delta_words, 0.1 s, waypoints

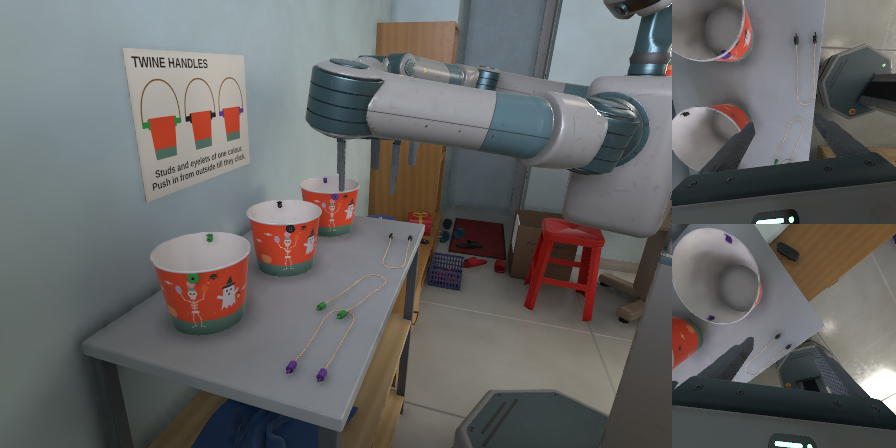R 172 252 1170, 0 100 0, 91 0 41, 110. L 79 266 956, 0 100 0, 99 0 -16, 110. Base. Camera 470, 1 35 94, 100 -2 0

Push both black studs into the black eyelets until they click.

R right 23 down 16 away 6 cw 31 close 9 L right 15 down 21 away 27 ccw 1 tipright 1 close 9 B500500500
